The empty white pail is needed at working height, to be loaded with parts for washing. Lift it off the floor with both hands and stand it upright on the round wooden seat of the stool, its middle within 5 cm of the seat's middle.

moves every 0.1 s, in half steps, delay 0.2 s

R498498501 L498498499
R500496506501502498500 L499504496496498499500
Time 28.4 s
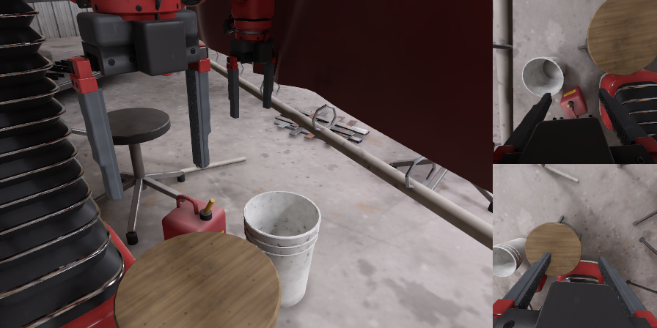C529 R480545319500600500424500435080e431469329 L503564418500600500424500435080e468501452

R505496514503504495500e498494499 L501514488488496499500e493524504
R511496528506506491500e494488498 L505528481478492498500
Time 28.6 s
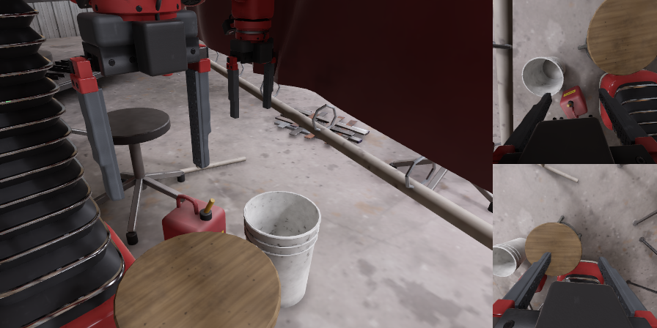C529 R480545319500600500424500435080e432469329 L503564418500600500424500435080e468501452

R517494538509508488500e493486496 L509540473468490496500
R518494550512512487500 L512552472460484494500
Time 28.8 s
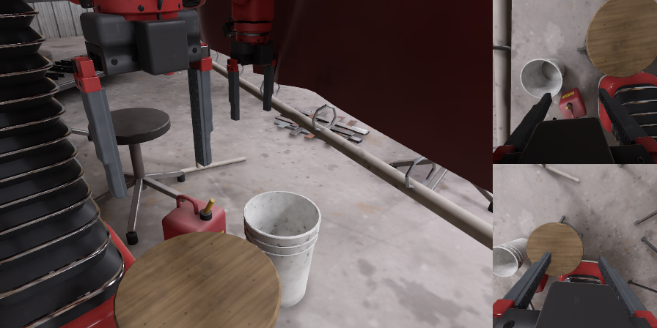C529 R481545320501600501423502436080e431469329 L503565417500600496425498434080e468502452

R523490556514514485500 L517556474457480489500e453564529
R524488564517518484500 L518560478458474487500
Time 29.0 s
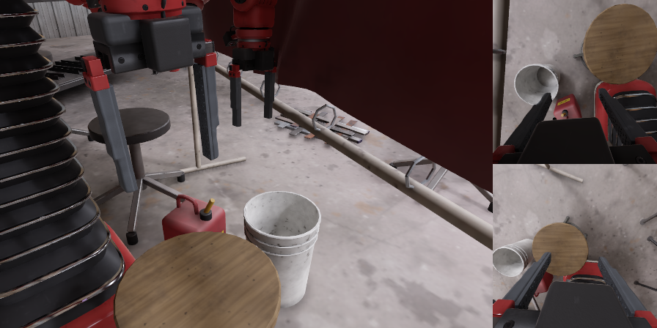C529 R482544323504600503422506438080e431468329 L504569414501599487427492432080e466506453

R527486571519518484500 L521560483461470483500
R529488580522520487500 L523562490464466480500
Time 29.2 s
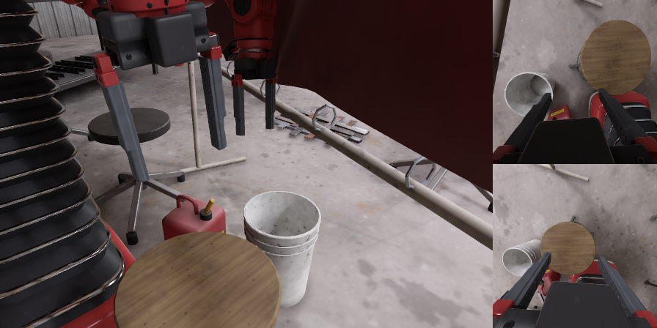C529 R484544328509599507420511441080e429468329 L506574412504597476431485429080e463510455

R532488591525518490500 L519566497468464479500
R530492599530518496500 L518562509475460477500
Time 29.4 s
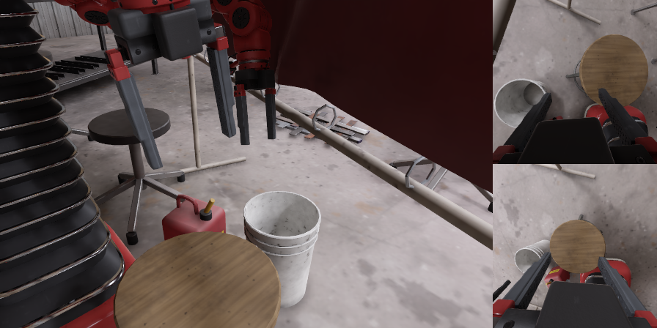C529 R487543334513598511417518447080e428471331 L508579410510593466436480426080e458516457

R526492604534518497500 L515560521483456479500
R519496608536516497500 L514552535491452481500
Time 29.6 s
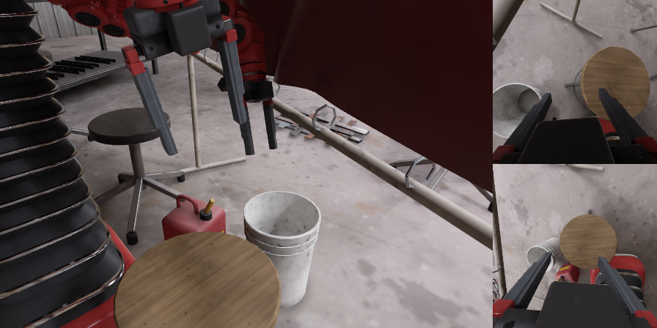C529 R489542341517597518415523453080e428473333 L510585410519589460443476421080e453521459

R511500608538514498500 L512544547496450484500
R503502606540510498500 L511534559501448490500
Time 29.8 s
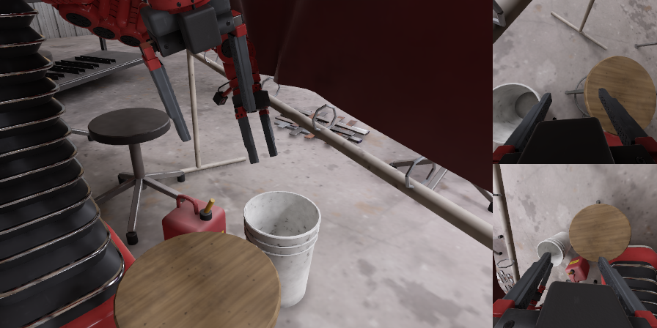C529 R492542350518595526413528460080e430476336 L511590412529586458452476416080e447525460

R496506600540508498500 L509526569505448495500
R489512596538506498500 L503520575508450500500
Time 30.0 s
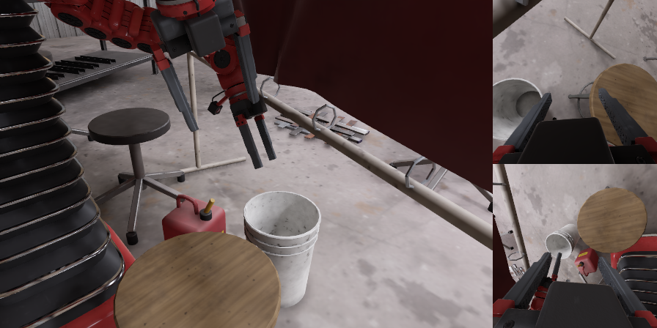C529 R493542359520591535412532466080e430480338 L512594416537585462463476410080e442528461

R484516591534504497500 L502512577510450503500
R479520588532502496500 L499504581511452507500
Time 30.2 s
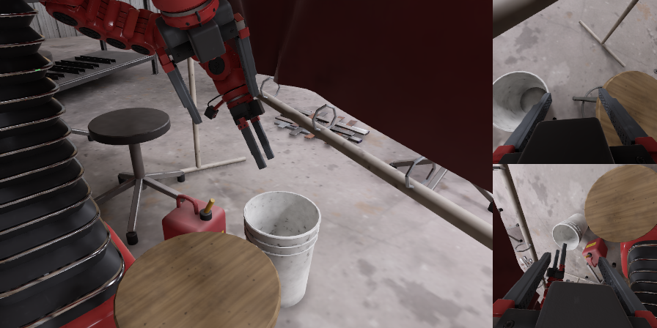C529 R493543367521587545411536472080e429484340 L513596422543585470477478405080e439529461

R476520585528500495500 L496500584512452509500
R472524584524498496500 L494496585511454511500
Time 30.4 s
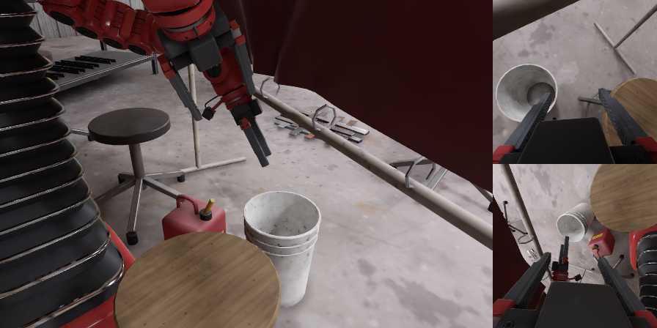C529 R492544375522582553411539477080e427489343 L513597428545586478490480402080e437529462

R472524582522496495500 L492494587511454513500
R472524573518496494500 L488492584511456513500
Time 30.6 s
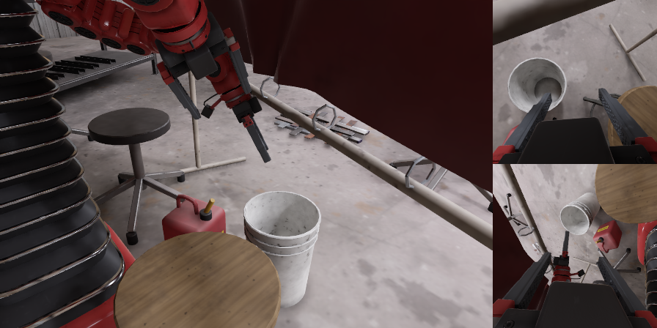C529 R490546382523577559411542480080e425494346 L513597435545588487504483401080e436529462

R472524567516496496500 L488490576509460513500
R475520555512498495500 L488490563510466511500
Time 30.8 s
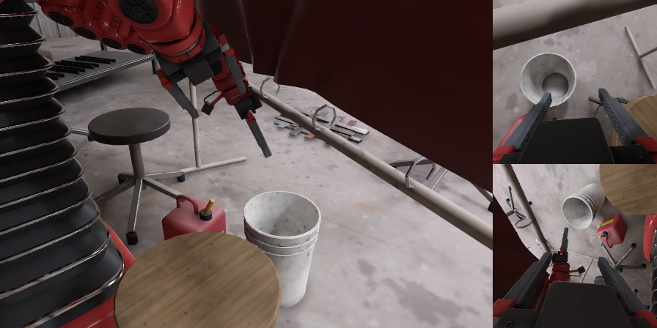C529 R488548389523573564412544482080e423499350 L512597442543590495517486402080e436529462

R480514544509498496500 L489490551506472508500
R484510529 L491492535505482505500
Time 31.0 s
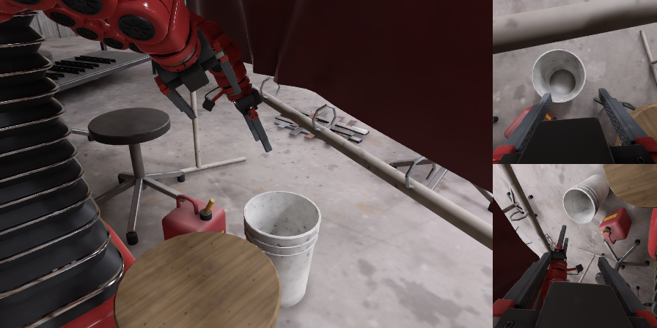C529 R485551394524570567413546483080e421503354 L511597448540592502529490405080e436528462

R489506518 L493494519503490503500
hold
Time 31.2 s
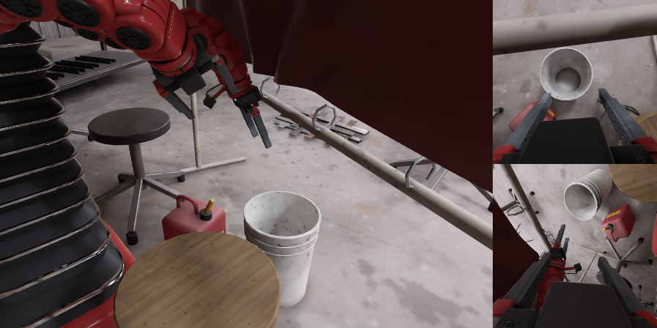C529 R484552397524568569414547484080e419506358 L511596452538592507537492407080e437528462

hold
hold
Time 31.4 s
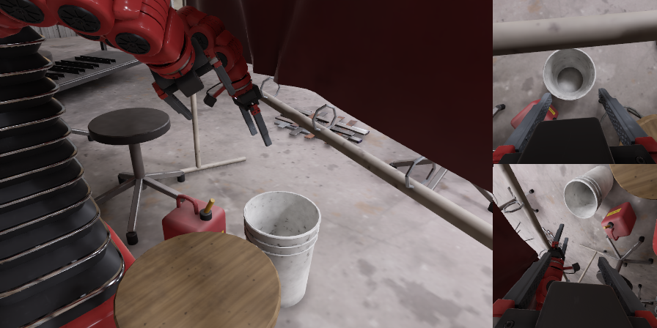C529 R483553399524568570414548484080e418507360 L510596454537593509539493408080e437528462

hold
hold
hold
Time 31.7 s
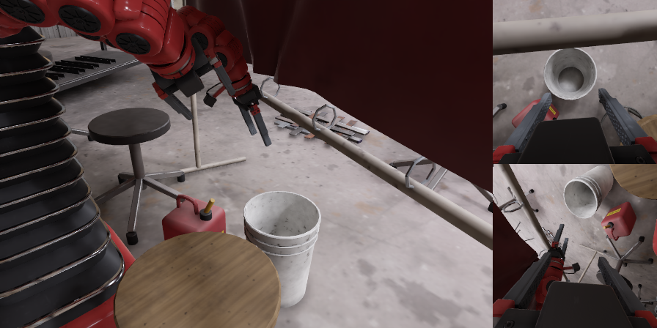C529 R483553399524568569414548484080e418507360 L510596454536593509539494408080e438528462

R496494501 L498496499
hold
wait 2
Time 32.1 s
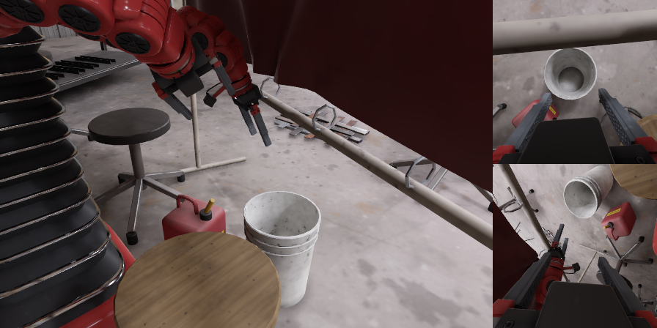C529 R483552399524568570414547484080e418507360 L510596454536593509539494408080e438528462

hold
R499500498 L498500501
R498508499e499508496 L498508501e503504505
R498520499e499520498 L498518499e503516505
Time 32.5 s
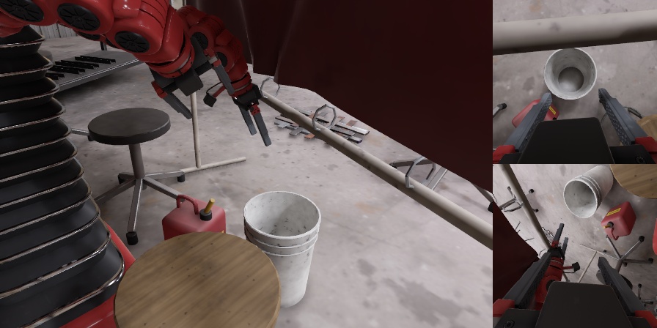C529 R483552399524568570414547484080e418507360 L510596454536593509539494408080e438528462

R498534501e501536498 L498532499e503532505
R498544501e500548500 L498544499e502548501
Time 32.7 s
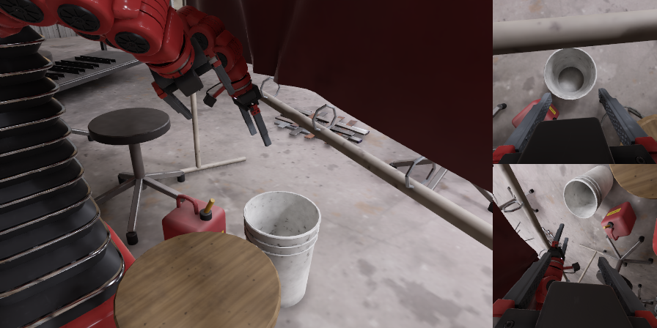C529 R483553399524568569414548484080e418507360 L510596454537593509539494408080e438528462

R498556501e501556498 L498556499e501558498
R498562501e499560496 L498564499e501562496
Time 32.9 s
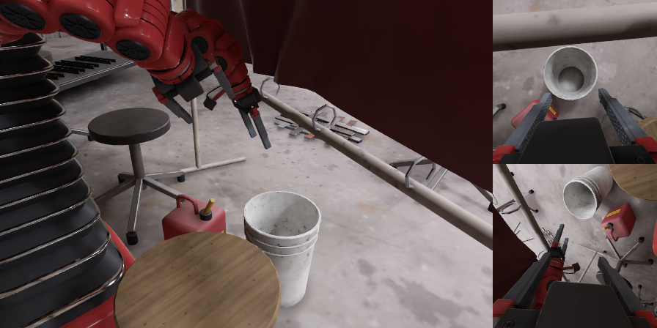C529 R483555399524568569414548484080e418510360 L510599454536593509539494408080e438530463

R498564499e499560496 L498564499e501562498
R498562499e499560498 L498562499e501560498
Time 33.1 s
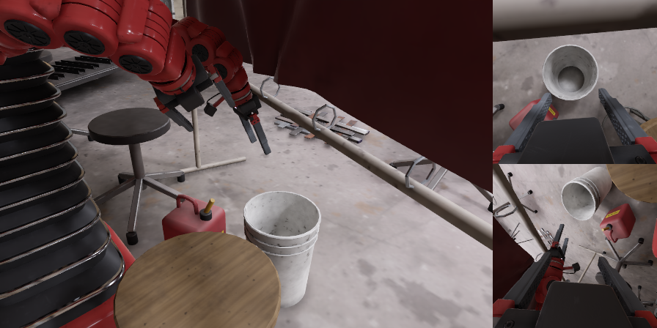C529 R483560399524568569414548484080e418514360 L510603454536593509539494408080e438534463

R498556499e499558498 L498554501e500556500
R498552501e500556500 L498552501e500556500
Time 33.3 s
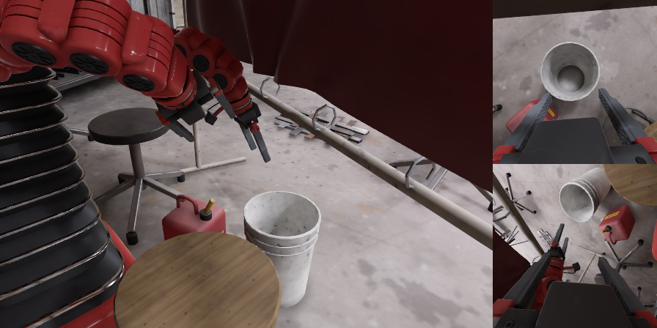C529 R483565399524568569414548484080e418519360 L510609454536593509539494408080e438539462

R498552501e500556500 L498552501e502556501
R498554499e500556500 L498554499e502558499
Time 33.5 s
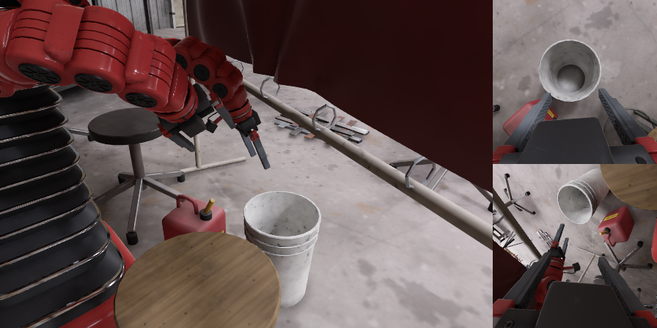C529 R483571399524568569414548484080e418524360 L510614454536593509539494408080e438544462

R498552499e499554498 L500552500e502556499
R498552499e499554498 L500552500e502556499
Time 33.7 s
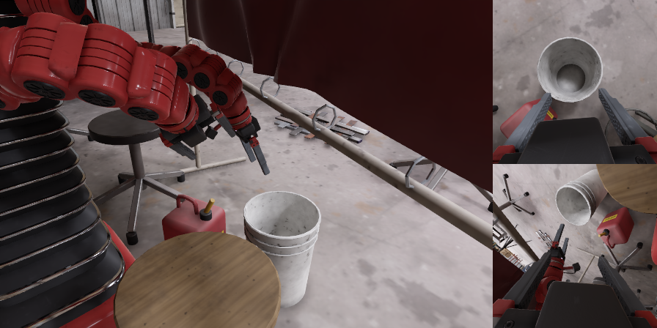C529 R483575399524568569414548484080e418529360 L510618454536593509539494408080e438549463

R498552501e498554499 L499552502e502556501
R498554499e498558499 L498552501e500556500
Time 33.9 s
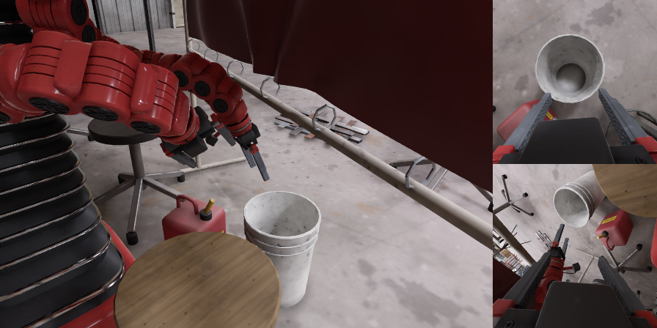C529 R483580399524568569414547484080e418534360 L510623454536593509539494408080e438554462

R498554499e498556499 L498552499e500556500
R498554499e499556498 L498554499e501558498
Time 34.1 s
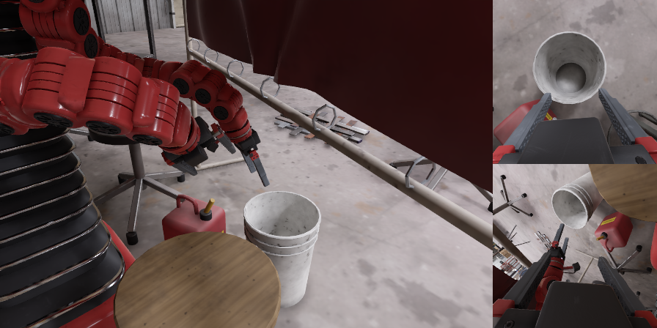C529 R483584399524568569414548484080e418538360 L510628454536593509539494408080e438558462

R498554501e499556498 L498554499e501558498
R498554499e500556500 L498554499e502556501
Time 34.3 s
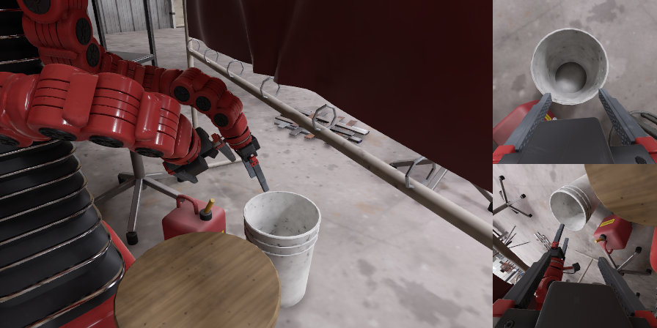C529 R483589399524568569414548484080e418543360 L510632454536593509539494408080e438563463

R498552499e501556498 L498552499e502556501
R498552499e500556500 L500552500e502556501
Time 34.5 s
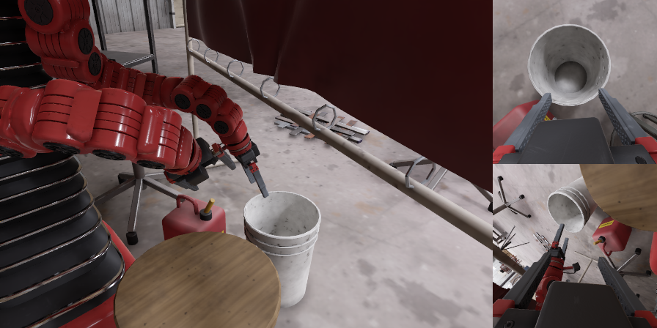C529 R483594399524568569414548484080e418548360 L510637454536593509539494408080e438568462

R498550501e500554500 L500550500e502556501
R498542499e499552502 L499542502e501552502
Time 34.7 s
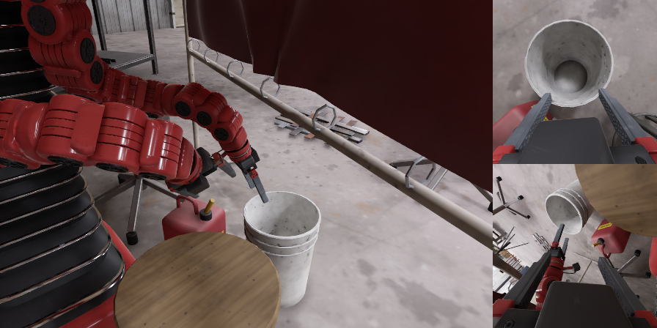C529 R483598399524568569414548484080e418552360 L510642454536593509539494408080e438572463

R498532499e500540500 L498530501e501540502
L498516499
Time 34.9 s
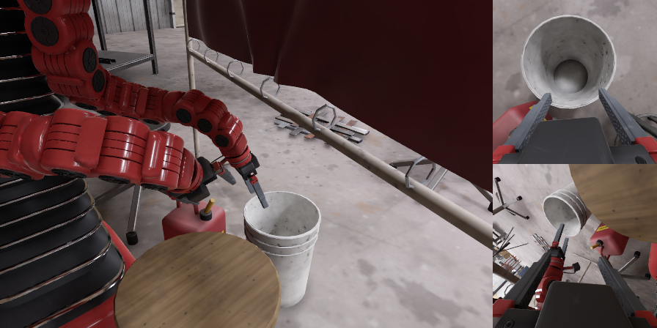C529 R483603399524568569414548484080e418557360 L510646454536593509539494408080e438577463

hold
hold
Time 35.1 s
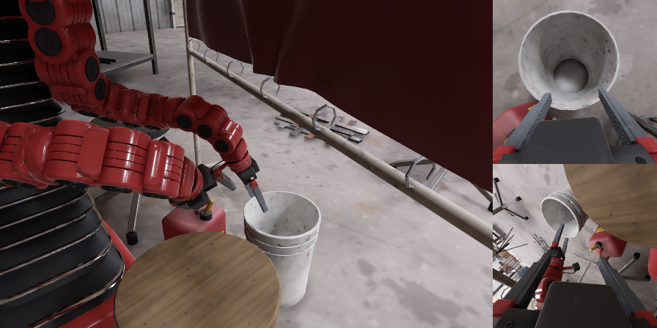C529 R483606399524568569414547484080e418561360 L510649454536593509539494408080e438581463

hold
R494504507502500499500 L499500518500498500500
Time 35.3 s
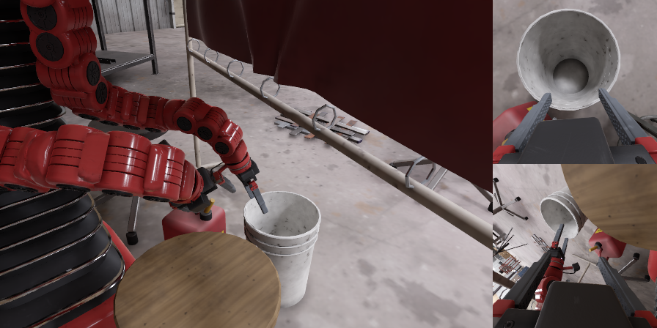C529 R483607399524568569414547484080e418562360 L510650454537593509539494408080e438582463

R488508513504502499500 L501500542501494502500
R479512524507502498500 L503504569503488503500
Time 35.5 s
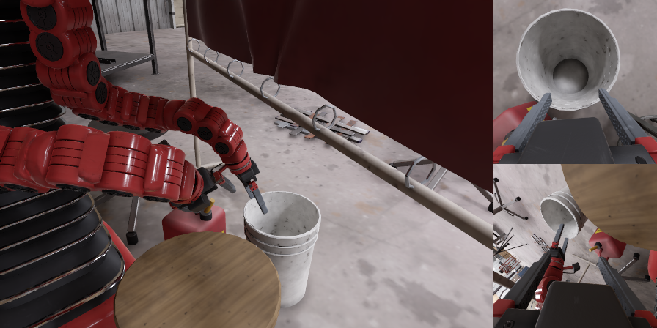C529 R483607399524568569414548484080e418562360 L510650454536593509539494408080e438582463

R475516531 L504506588505484503500
R472520536503500497500 L501512598506482502500
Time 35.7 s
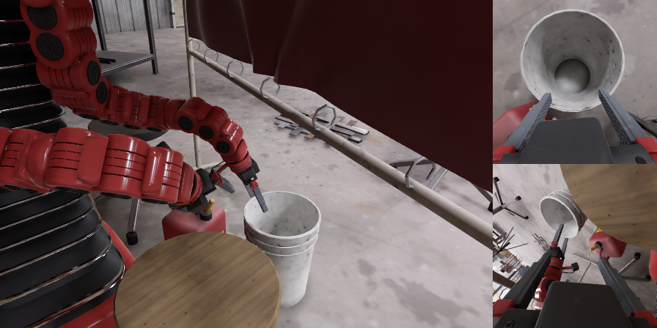C529 R482608400524567570414548485080e417563361 L510651457536593510541494409080e438581464

R471522540 L503514598506482502500
R471522538497500497500 L503518592506484500500
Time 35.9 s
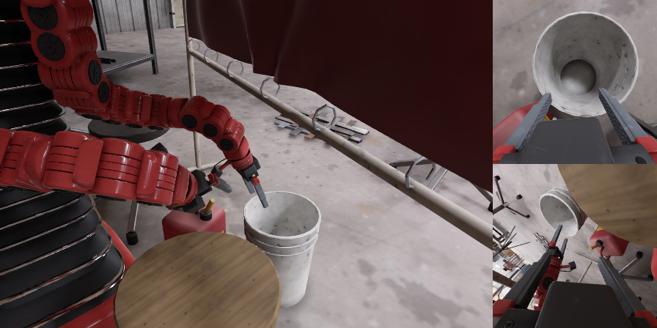C529 R480609402525565571414549486080e415565364 L510652465534593513545496411080e439581465

R474522537495500497500 L501520583506486500500
R478520529493498496500 L499520568506488500500
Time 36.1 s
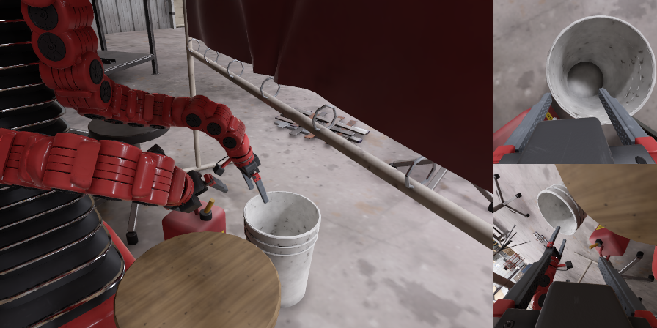C529 R478611406526565571414550486080e413567369 L510653473532593516550497413080e439581467

R481516524495498497500 L496520555504490501500
L498512532
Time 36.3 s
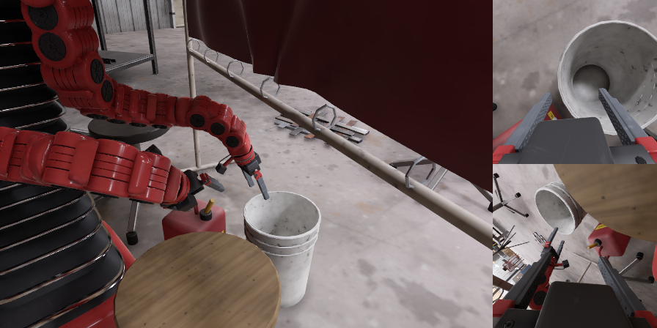C529 R476613408527566570415550485080e411569374 L511655480532593518553498415080e440581468

R492504508498500499500 L497504518
hold
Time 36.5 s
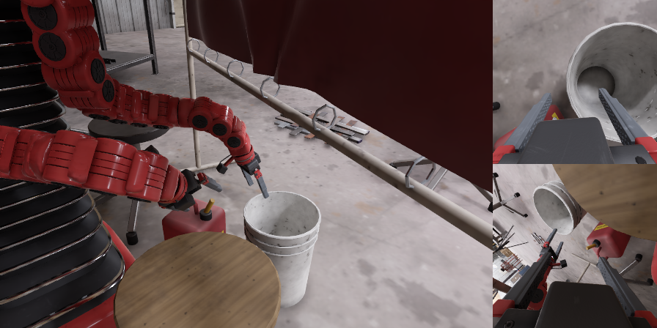C529 R474615411527567570416551484080e409569377 L511657484531593520555499417080e441582469

hold
hold
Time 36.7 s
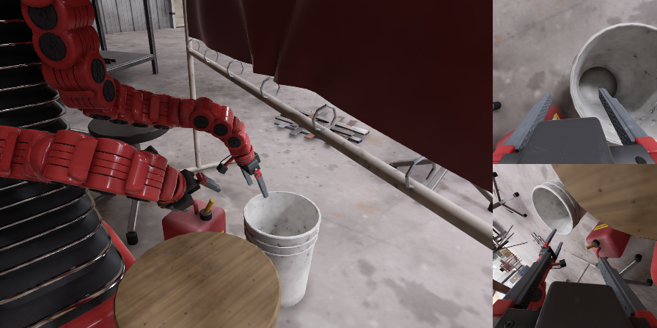C529 R474615411527567569416551484080e409570378 L510658485531593520556500417080e441582469

R497502503496498499500 L501514502
R494506507494498498500 L505532503
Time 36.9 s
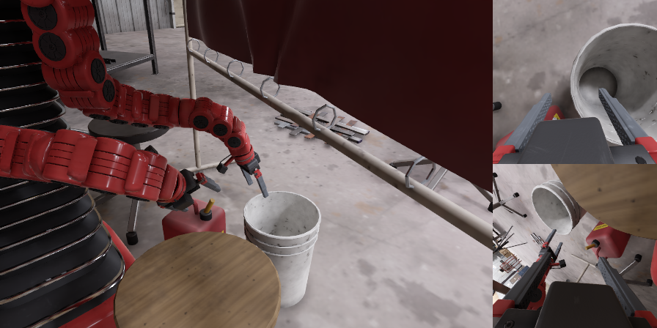C529 R474615411527567569415551484080e408570379 L510658485531593520556500417080e441582469

R491508510492498498500 L507546506501498498500
R489510511492498498500 L507550506
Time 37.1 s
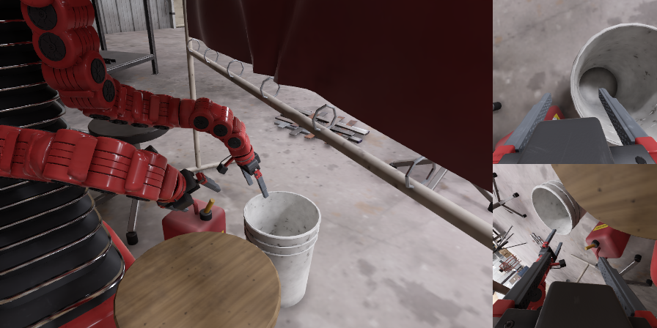C529 R474615411527568569416551483080e408570379 L511659486531593520556500417080e441582469

R489510511490496497500 L507550506
R486512513490496497500 L509548504502498499472
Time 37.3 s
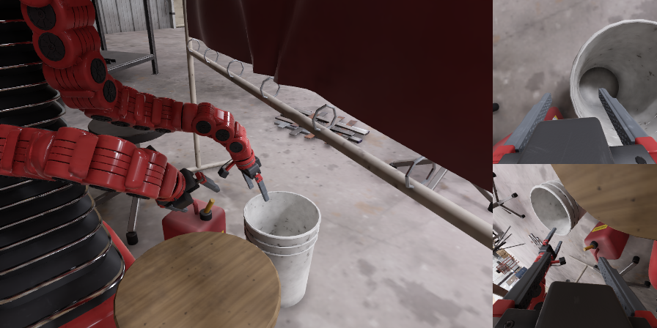C529 R473616412527569567416551481080e408570380 L511663486531593520556500417080e442584468

R487512511492496498500 L505548505
R487510511492498498500 L507544504
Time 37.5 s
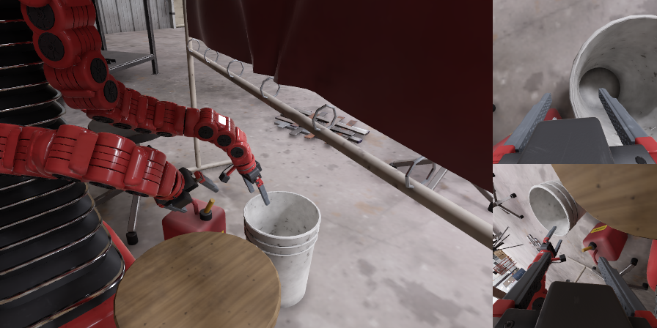C529 R472617413527570566417551479080e407570382 L512668487531593521556500417080e444586467

R492506506 L501530504
hold
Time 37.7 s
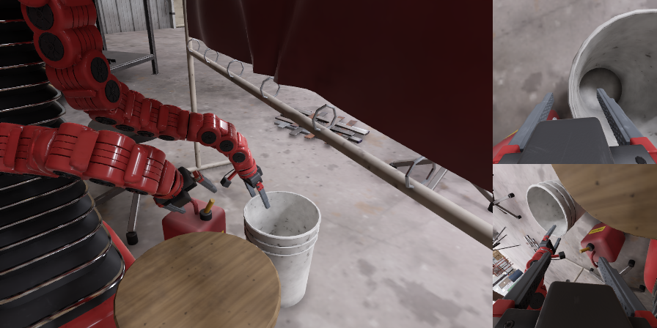C529 R471618414526572564417551477080e406571384 L513672487531593521557500418066e446588465

hold
L501498498501500498460
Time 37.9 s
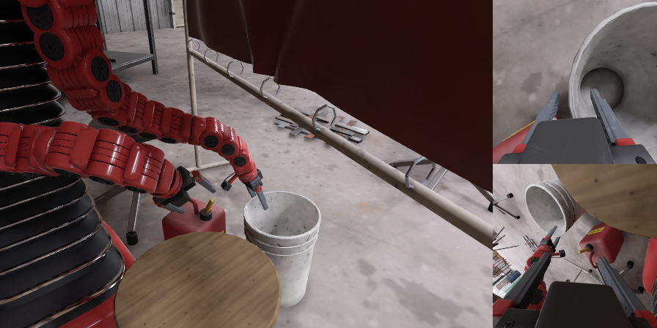C529 R471619415527573563417551476080e406571386 L513675488531593521557500418052e447590463

L500498500501500498460
L500498500501500498462
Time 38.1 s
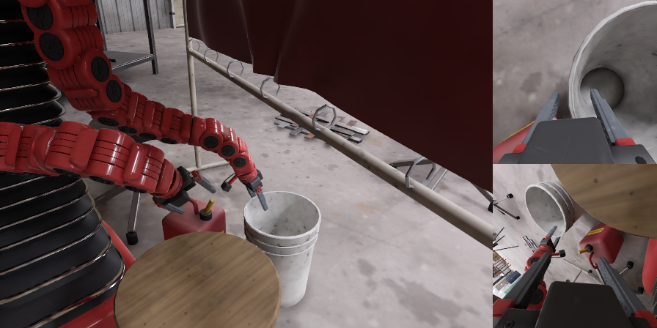C529 R471619415527573563417551476080e405571386 L513675487531593522557500418045e447590463

hold
L498498499500500500500
